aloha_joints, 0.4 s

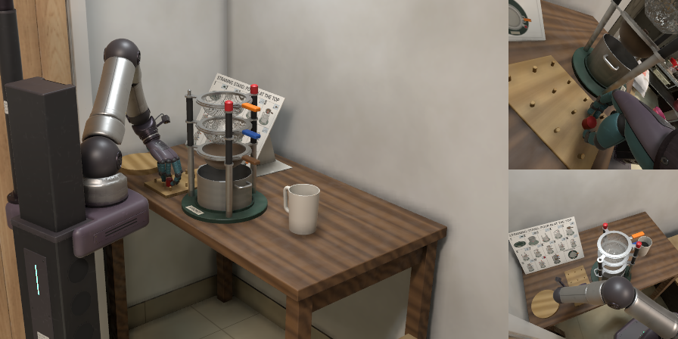R joints -32 55 4 80 -35 73 144, 520 190 34, 0 0 -100, 0 -100 0, 30, tips 15 24 125, 24 70 126, 7 69 125, -10 40 66, -21 39 60. Torso joints 609. Base. Camera -1103 -1334 937, 75 55 -36, 59 -81 1
[-0.551, 0.957, 0.072, 1.388, -0.611, 1.271, 2.506, 0.31, 0.015, 0.024, 0.125, 0.024, 0.070, 0.126, 0.007, 0.069, 0.125, -0.010, 0.040, 0.066, -0.021, 0.039, 0.060, 0.609, 0.000, 0.000, 0.000]

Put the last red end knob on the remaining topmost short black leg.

[-0.551, 0.957, 0.073, 1.388, -0.611, 1.270, 2.506, 0.17, 0.015, 0.032, 0.125, 0.024, 0.063, 0.126, 0.007, 0.062, 0.126, -0.010, 0.040, 0.066, -0.021, 0.039, 0.060, 0.609, 0.000, 0.000, 0.000]
